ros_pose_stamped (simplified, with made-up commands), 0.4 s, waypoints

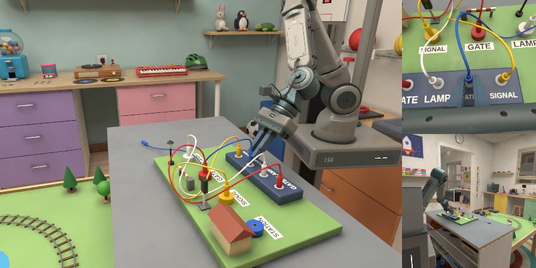R 376 -404 861, 22 -59 -78, -93 -36 1, 11. Base. Camera 1051 -601 1187, -93 8 -37, 8 100 0
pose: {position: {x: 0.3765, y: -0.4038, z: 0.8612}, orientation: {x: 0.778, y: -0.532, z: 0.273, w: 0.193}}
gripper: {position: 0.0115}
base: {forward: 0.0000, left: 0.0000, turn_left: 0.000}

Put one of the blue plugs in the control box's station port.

pose: {position: {x: 0.3766, y: -0.4036, z: 0.8514}, orientation: {x: 0.778, y: -0.531, z: 0.273, w: 0.193}}
gripper: {position: 0.0000}
